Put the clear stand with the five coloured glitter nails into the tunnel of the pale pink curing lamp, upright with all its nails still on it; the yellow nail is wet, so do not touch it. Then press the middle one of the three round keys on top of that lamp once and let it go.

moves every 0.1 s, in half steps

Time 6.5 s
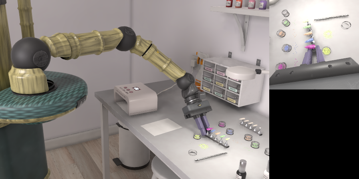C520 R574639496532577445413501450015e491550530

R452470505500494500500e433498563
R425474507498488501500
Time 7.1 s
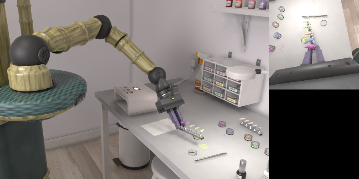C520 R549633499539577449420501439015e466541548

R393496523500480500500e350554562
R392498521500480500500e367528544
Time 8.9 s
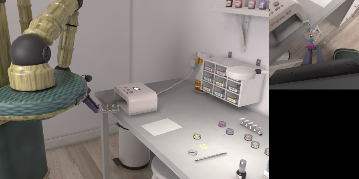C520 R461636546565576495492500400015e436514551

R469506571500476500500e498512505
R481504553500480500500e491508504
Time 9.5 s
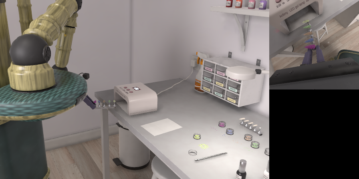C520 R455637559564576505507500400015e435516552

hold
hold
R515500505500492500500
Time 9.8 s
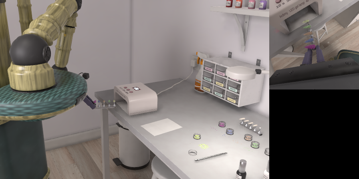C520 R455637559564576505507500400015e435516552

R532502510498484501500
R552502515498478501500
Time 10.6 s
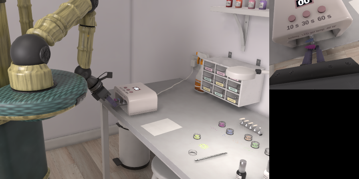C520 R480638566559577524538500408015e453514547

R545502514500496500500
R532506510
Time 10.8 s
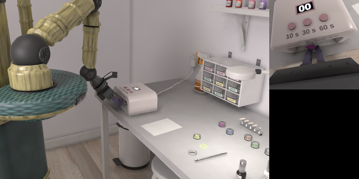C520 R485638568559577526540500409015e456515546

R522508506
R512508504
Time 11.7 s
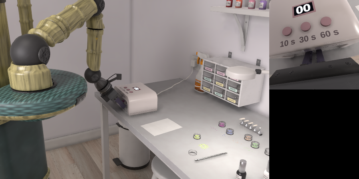C520 R490641570558577526541500409015e459517546

R500500500500500500511
hold
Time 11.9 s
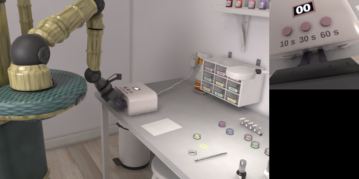C520 R490641570558577526541500409024e459517546

hold
hold
R497496497
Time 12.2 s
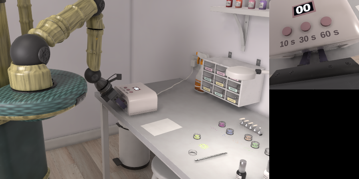C520 R490641570558577526541500409026e459518546

R489492494502500499500
R474484489
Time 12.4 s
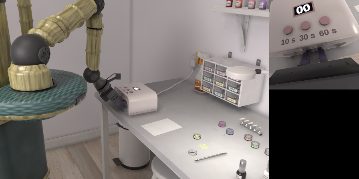C520 R489640569559577526541500409026e458517546

R460472482
R460450482499500503500
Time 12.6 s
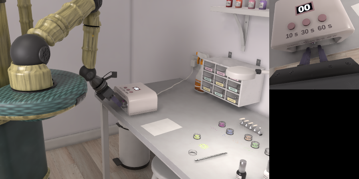C520 R485637567559576527541500409026e456514546

R465428484497500508500
R483414490494500511500
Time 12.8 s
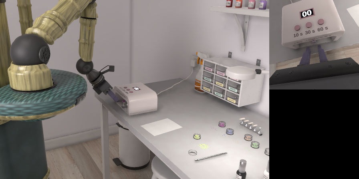C520 R480627565556579526541500409026e454506543

R502408499493500514500
R527420513493502514500
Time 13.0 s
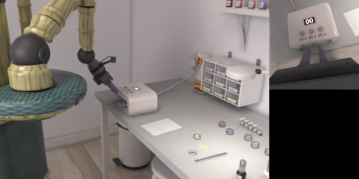C520 R482617566552582523541500409026e452495537

R553440523494502511500
R564464530496500510500
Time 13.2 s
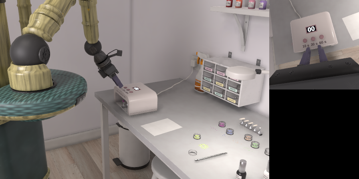C520 R488612569548585521541500409026e451489532

R564488530
R551508524499500503500
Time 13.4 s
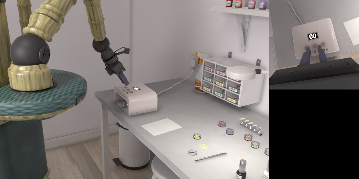C520 R493611571547586521541500409026e452488532

R530520516
R514516507
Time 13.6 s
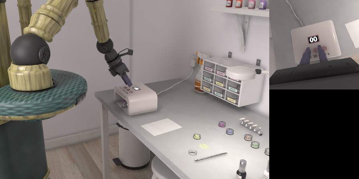C520 R497614573546586521541500409026e453491533

R504508500500500500500
hold
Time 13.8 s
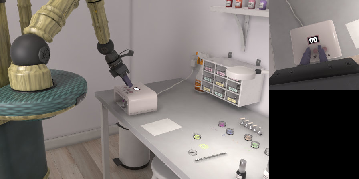C520 R498615573546586521541500409026e454492534

hold
R498500501500500500474
hold
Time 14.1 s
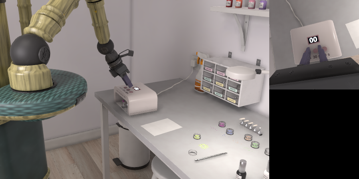C520 R497615573546586521541500409016e454492534

hold
hold
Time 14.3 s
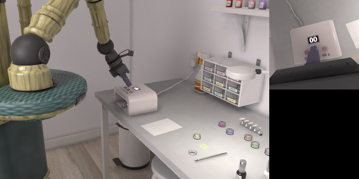C520 R497615573546586521541500409000e454492534

R499506498
R498516496
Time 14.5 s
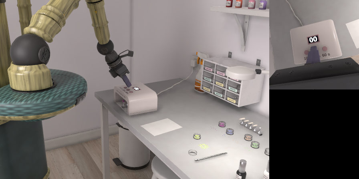C520 R497616573546586521541500409000e454492534

R498520496
R498518496
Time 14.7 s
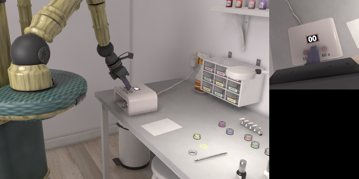C520 R497618572546586521541500409000e456494534

R497512499
hold
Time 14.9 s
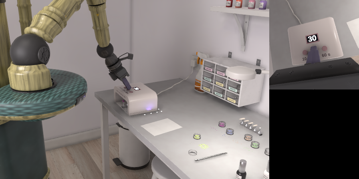C520 R497618572546586521541500409000e456495534

R498502501
R498494501
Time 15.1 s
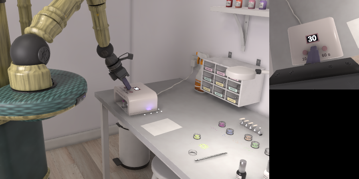C520 R497618572546586521541500409000e456495534

R497482499
R499472498
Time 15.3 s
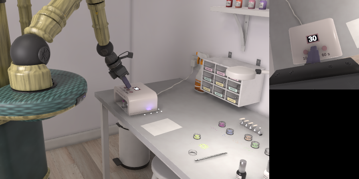C520 R497616572546586521541500409000e455493534

R500476500
R500488500
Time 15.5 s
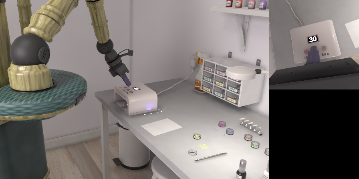C520 R497614572546586521541500409000e453491533

R500496500
hold
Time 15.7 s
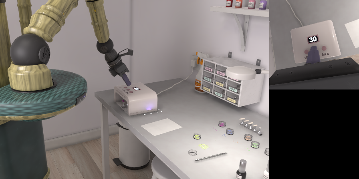C520 R497613572546586521541500409000e453491533

hold
R495478498500500500540
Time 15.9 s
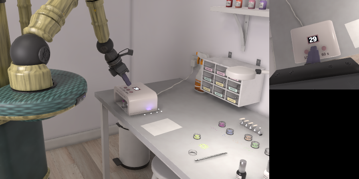C520 R497613572546586521541500409000e453491533

R490456496500500500540
R473440487500500500540
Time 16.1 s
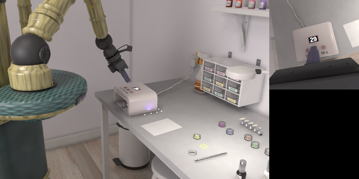C520 R496609572546586521541500409000e450487531

R459438480500500500540e443448472
R454448478500500500540
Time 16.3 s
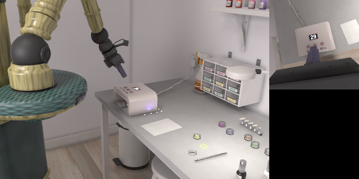C520 R490600569546586521541500409010e444482528

R455462480500500500540
R464478482498500501540
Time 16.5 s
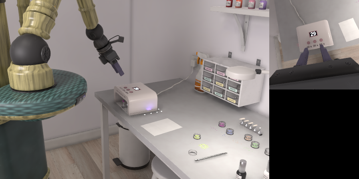C520 R487598568546586521541501409040e440477525

R475488487498500501540
R487494495500500500540
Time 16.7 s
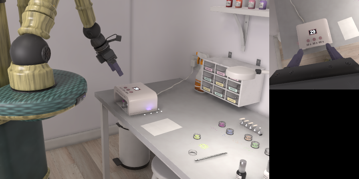C520 R483596566546587521541500409089e438476523

R497498499500500500531
hold
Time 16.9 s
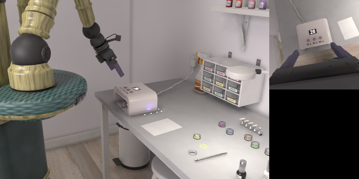C520 R483596566546587521541500409110e438475523

hold
hold
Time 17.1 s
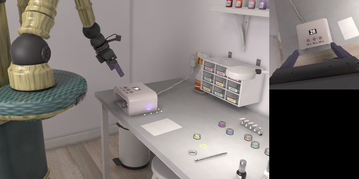C520 R483596566546587521541500409110e438475523

hold
hold
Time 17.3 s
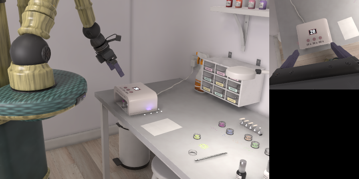C520 R483596566546587521541500409110e438475523

hold
hold
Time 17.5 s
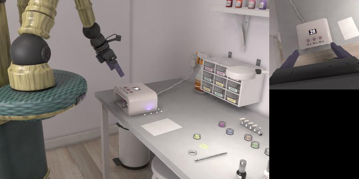C520 R483596566546587521541500409110e438475523

hold
hold
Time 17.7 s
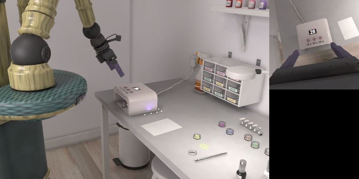C520 R483596566546587521541500409110e438475523

hold
hold
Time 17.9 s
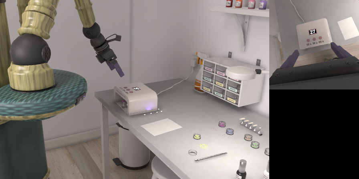C520 R483596566546587521541500409110e438475523

hold
hold
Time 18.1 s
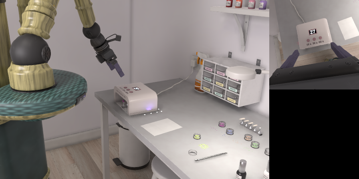C520 R483596566546587521541500409110e438475523

done
